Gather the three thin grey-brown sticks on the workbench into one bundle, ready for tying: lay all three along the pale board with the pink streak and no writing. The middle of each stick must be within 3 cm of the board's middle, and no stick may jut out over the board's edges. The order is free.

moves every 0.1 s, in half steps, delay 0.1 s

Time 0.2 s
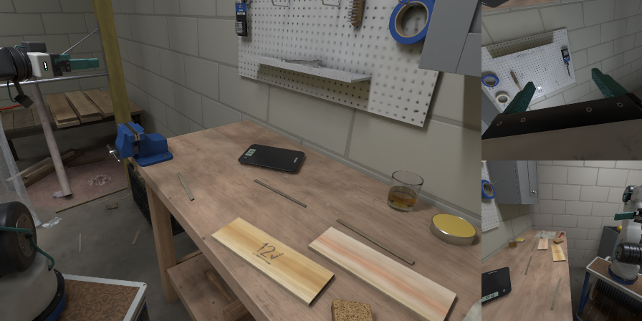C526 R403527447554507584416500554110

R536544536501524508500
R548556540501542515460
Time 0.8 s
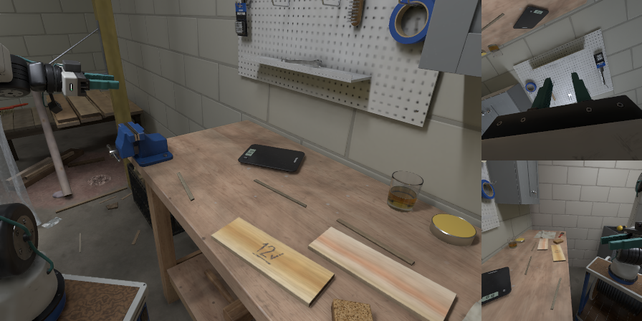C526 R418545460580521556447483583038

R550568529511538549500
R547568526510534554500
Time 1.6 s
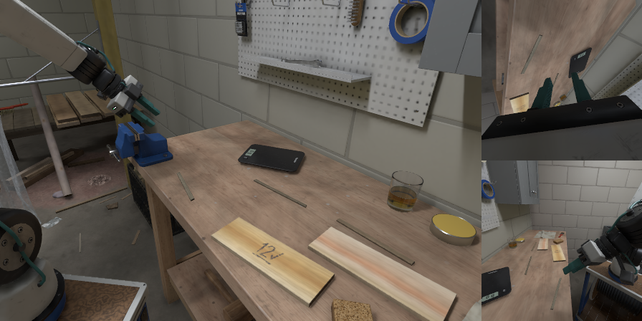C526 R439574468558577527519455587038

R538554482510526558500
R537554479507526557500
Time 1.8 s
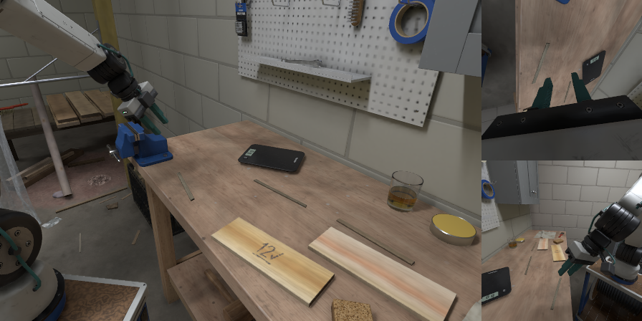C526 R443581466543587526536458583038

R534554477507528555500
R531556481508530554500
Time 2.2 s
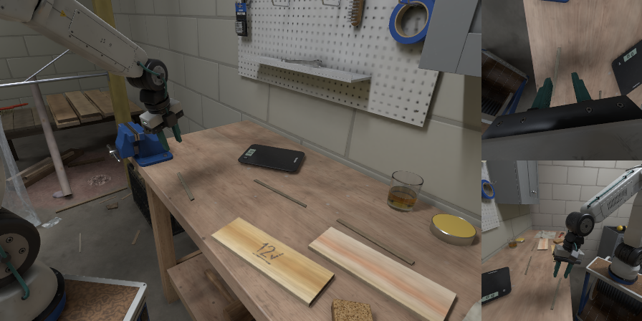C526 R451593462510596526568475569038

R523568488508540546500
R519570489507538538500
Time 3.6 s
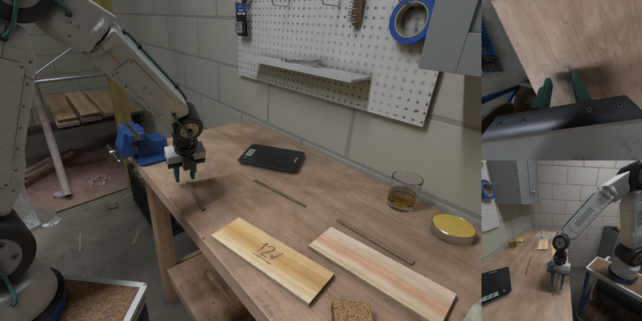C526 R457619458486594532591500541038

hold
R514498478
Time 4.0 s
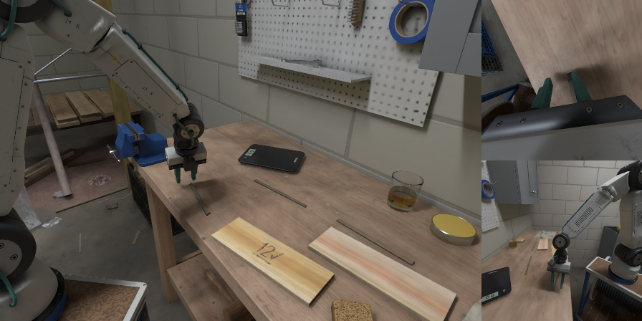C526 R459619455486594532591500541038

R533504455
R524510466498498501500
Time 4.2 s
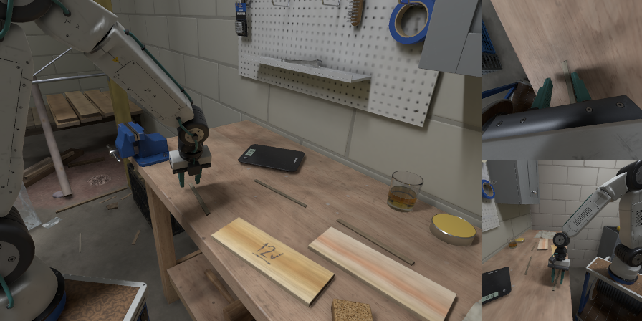C526 R463619450486593533591500541038

R514514478
R507510489
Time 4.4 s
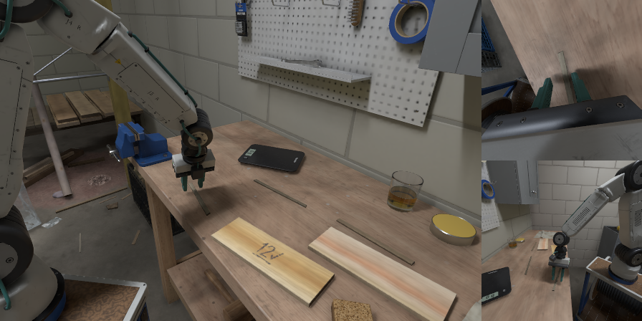C526 R465620447485594532591500542038

hold
hold
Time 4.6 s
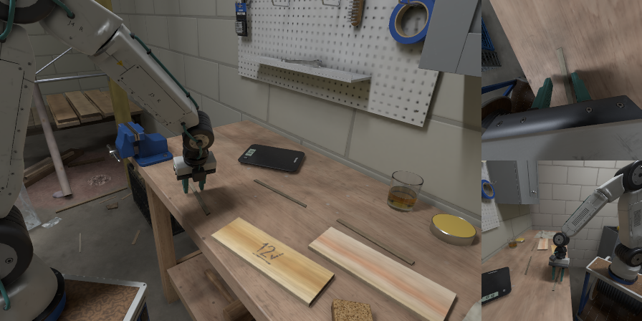C526 R466621446485594532591500542038

hold
R514504480
R529508462
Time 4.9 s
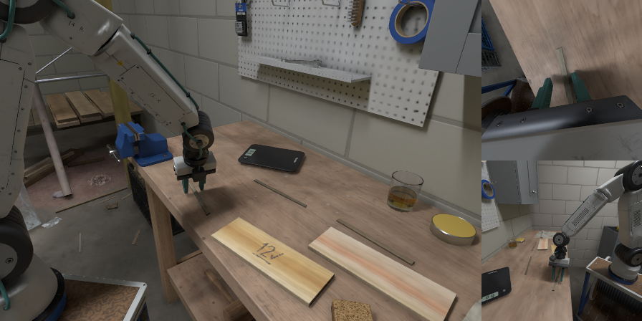C526 R466621446485594532591500542038

R526512465
R512514481
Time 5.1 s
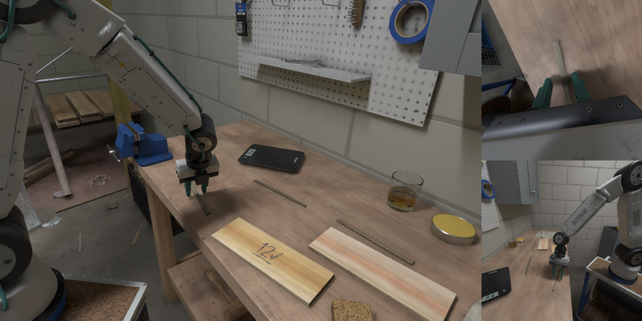C526 R469622442485594532591500542038

R504510492
hold
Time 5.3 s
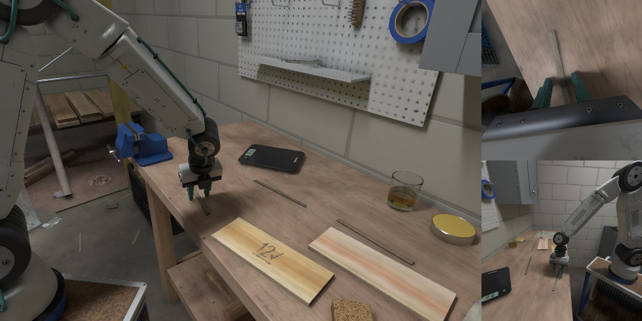C526 R471624439485594532591500542038

hold
R500500500500500500462
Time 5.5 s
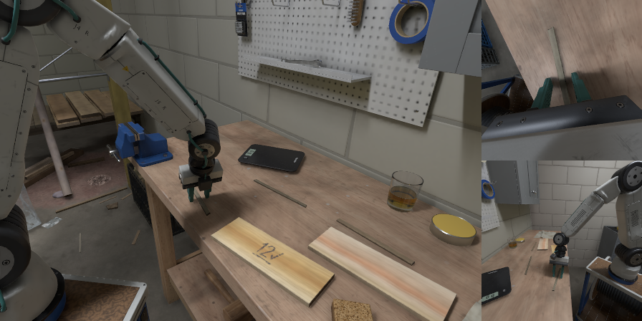C526 R471624439485594532591500542038

hold
hold
hold
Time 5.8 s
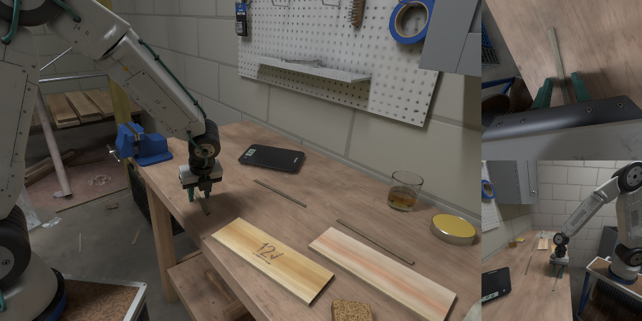C526 R471624439485594532591500542029

hold
hold
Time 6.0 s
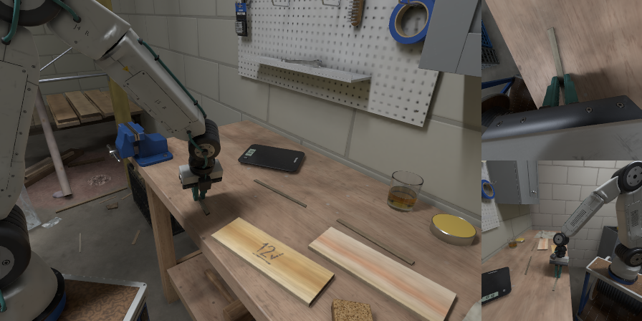C526 R471624439485594532591500542011

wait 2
R502478499
R509458495500502500500
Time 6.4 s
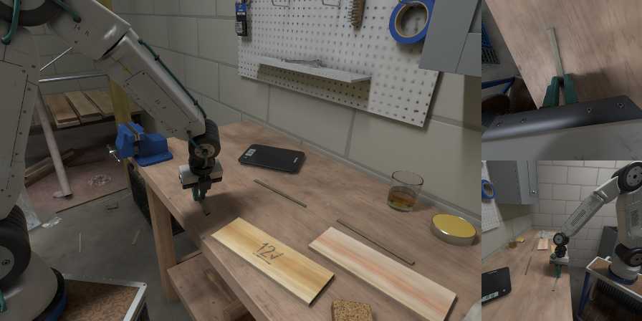C526 R471624439485594531591501542011

R528446482500516500500
R548448468500532500500
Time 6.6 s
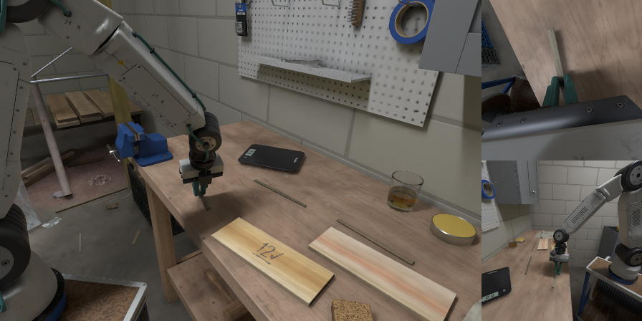C526 R472618438486594532592500540011

R564458459500548500500
R575472453500558500500
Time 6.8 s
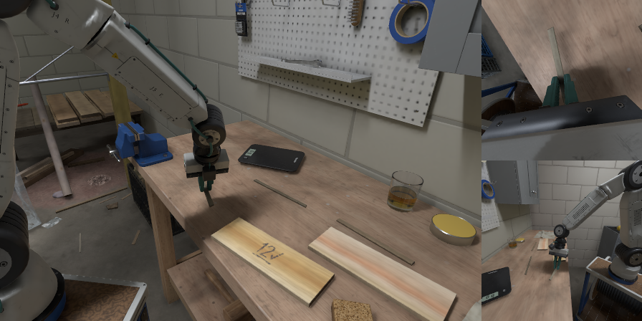C526 R478612434490594534597500526011

R578484450499564498500
R579490447499564498500
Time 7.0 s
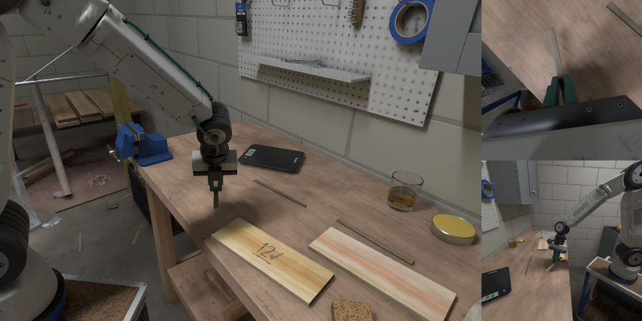C526 R487610429498594535600501503011

R579494447499564498500
R581498446500564500500
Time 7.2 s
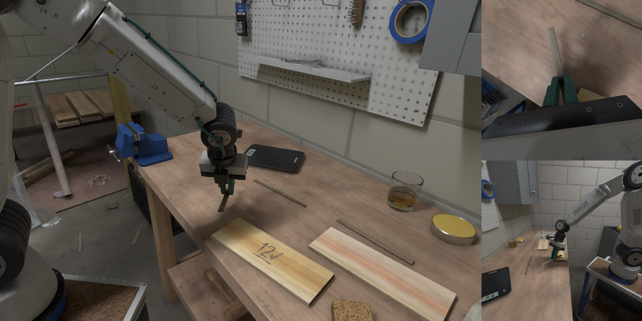C526 R496609423507594535598500478011

R580500444500564500500
R580500444499564498500
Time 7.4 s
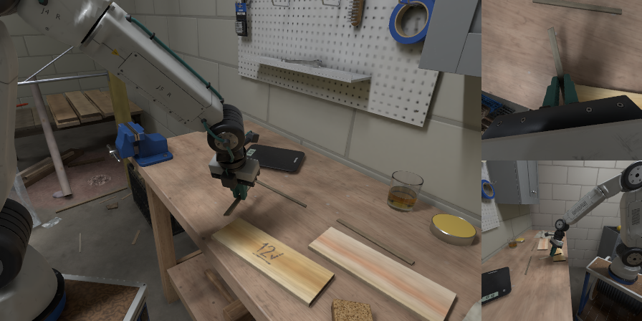C526 R505609417515593532589501455011

R578500445497564499500
R578500443498564501500
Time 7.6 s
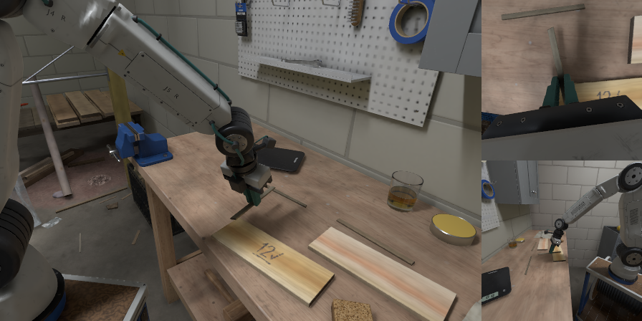C526 R513609410523593527576500435011

R578500443499564498500
R578500443499564498500
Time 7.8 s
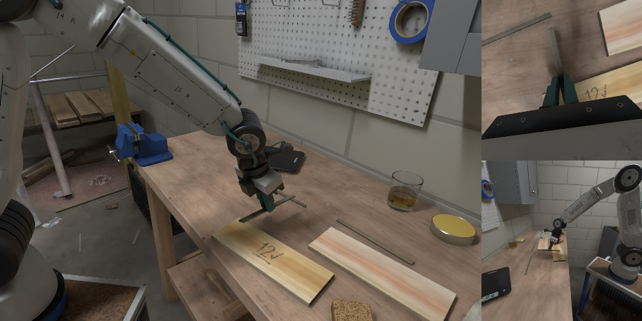C526 R522609404528594521558501418011

R578500443500564500500
R577500441498564501500
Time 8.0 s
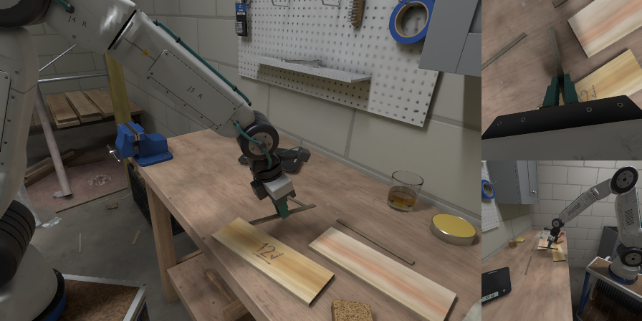C526 R530609398533594513536501407011

R575500442497564499500
R573500443499566498500
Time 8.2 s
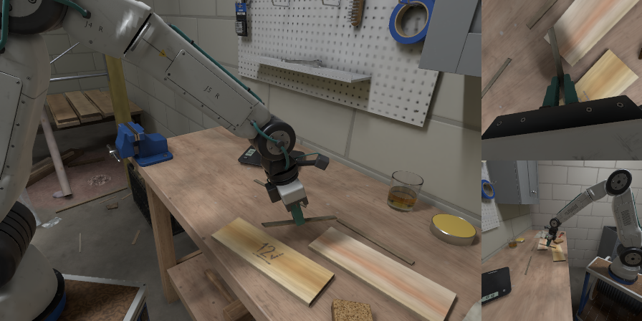C526 R539609391534594505513500401011

R573502441499566498500
R573504443500564500500
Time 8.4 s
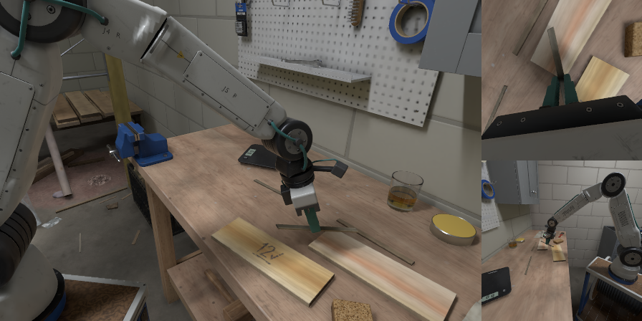C526 R547609385535594496488500401011

R573508443500564500500
R571510441498564501500
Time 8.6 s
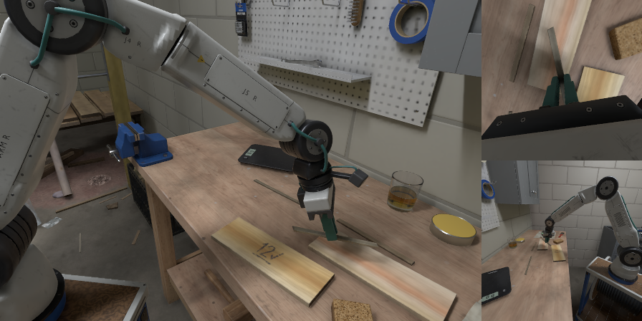C526 R555609378533594488464500407011

R566516447497558499500
R559526452499550498500
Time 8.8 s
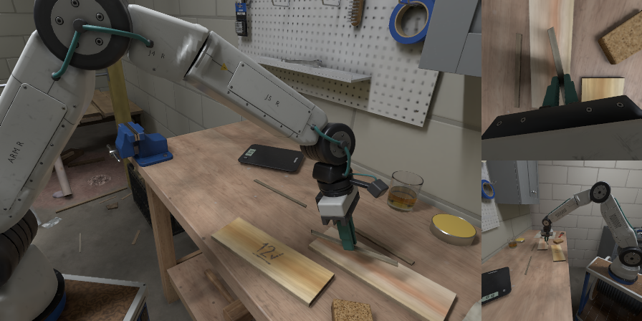C526 R563611372528594480443500418011

R545536465499532498500
R531540479500514500500
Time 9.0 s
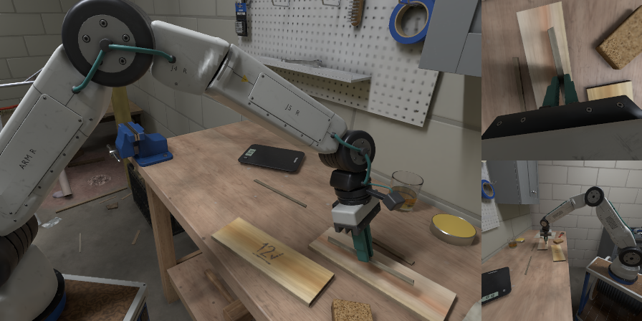C526 R569614367525594475430500429011

R514536491
R503526497
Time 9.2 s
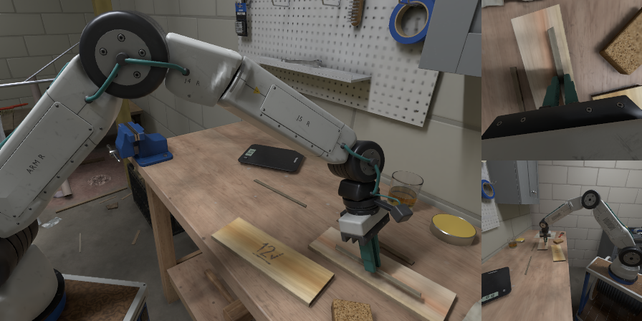C526 R572619365524594474427500431011

R498514501
hold
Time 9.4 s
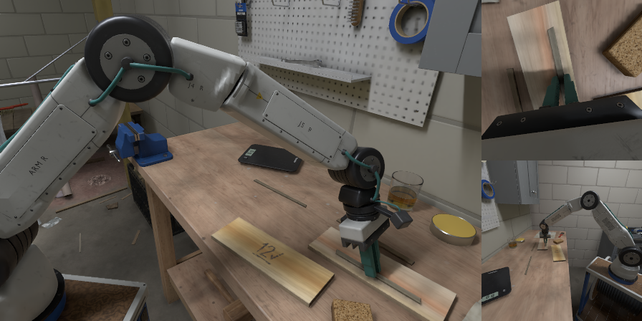C526 R572621365524594475428500431011

hold
R500502500500500500510
R500502500500500500506
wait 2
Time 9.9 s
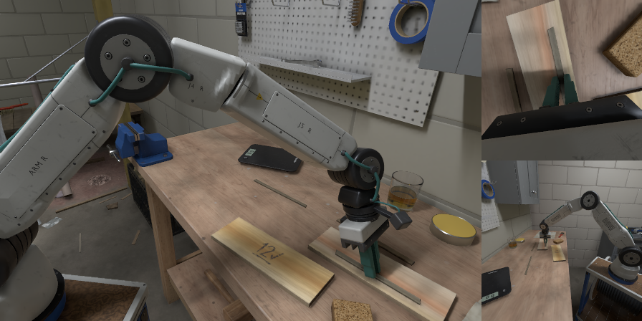C526 R572621365524594475428500431011

hold
R500500500
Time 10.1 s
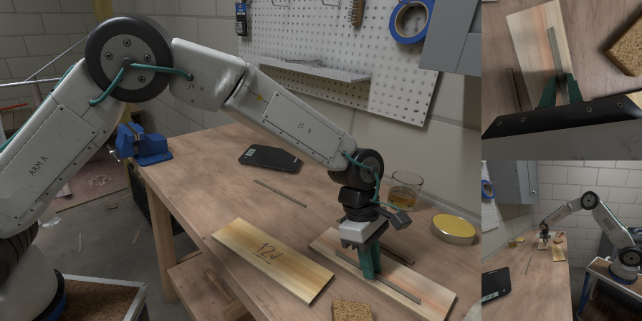C526 R572621365524594475428500431021

hold
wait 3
R501484502
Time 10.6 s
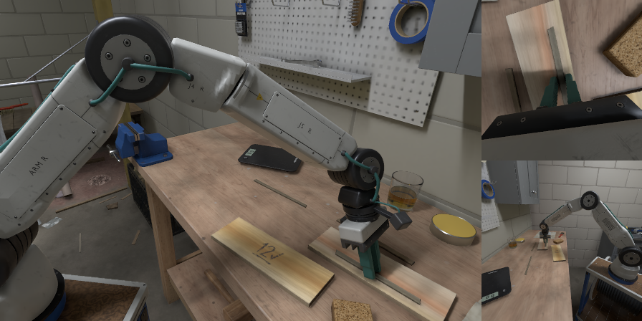C526 R572621365524594475428500431017

R503466508500500500521
R512460528499502498500
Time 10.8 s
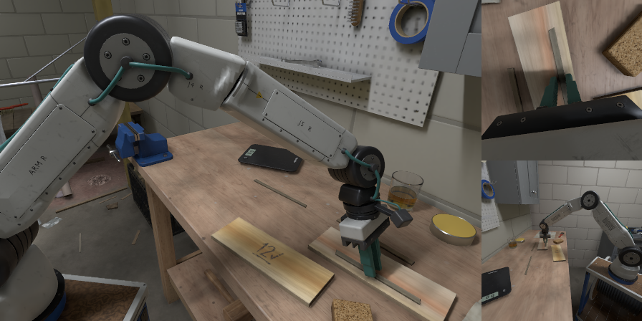C526 R572619365524594475428500431017

R522468552497506499500
R531480570497508499500
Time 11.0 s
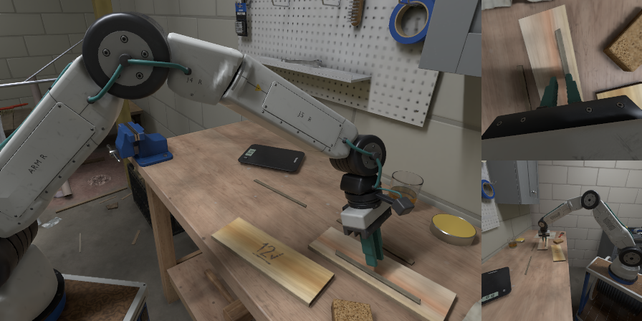C526 R573615369525593474427500432017

R534492579497508497500
R534504579497508497500
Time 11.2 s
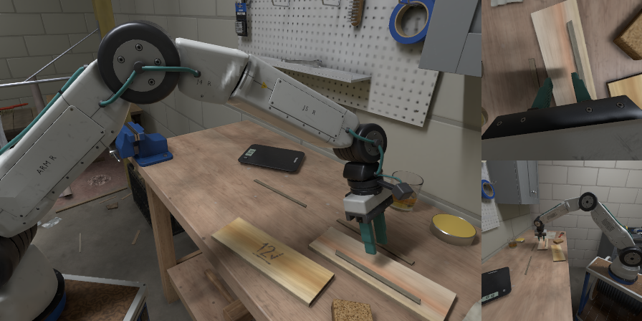C526 R577613377524593472425500434038

R530512572499506498500
R524524555499506498500
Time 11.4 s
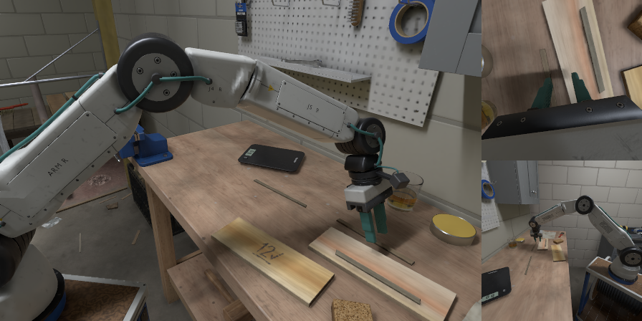C526 R581614386524592470423500437038

R516530539
R510532522499502498500
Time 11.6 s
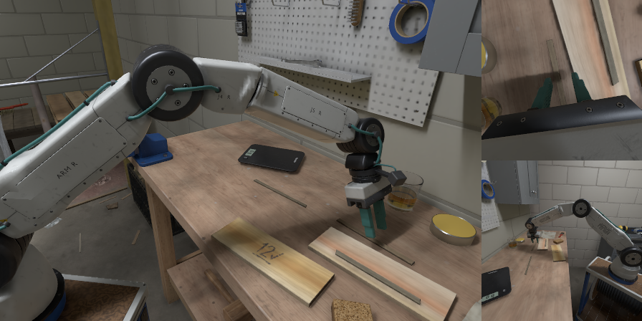C526 R583617392524592469421500438038

R505526509
R501516502500500500500
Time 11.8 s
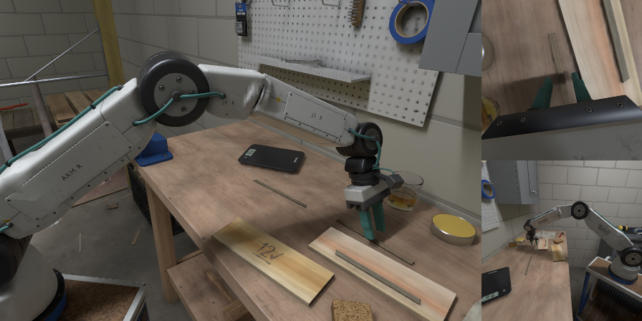C526 R584620393524592469421500439038

hold
R500498500
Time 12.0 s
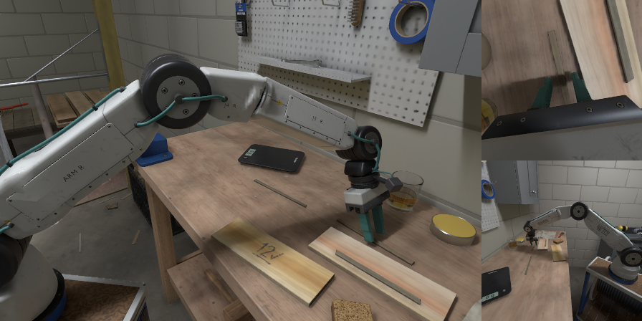C526 R584621394524592469421500439038

hold
R500502500
R502510499500498500500
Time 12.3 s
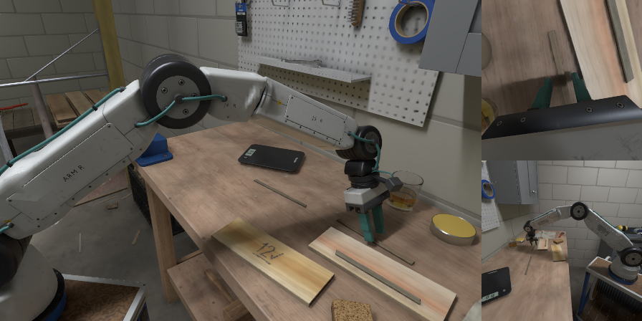C526 R584621394524592469421500439038

R503516501
R503512501
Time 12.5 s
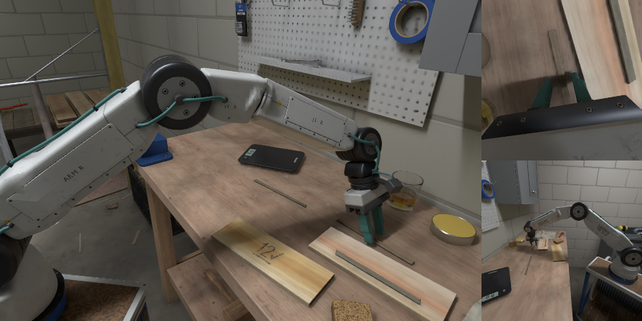C526 R584623394524592469422500438038

hold
hold
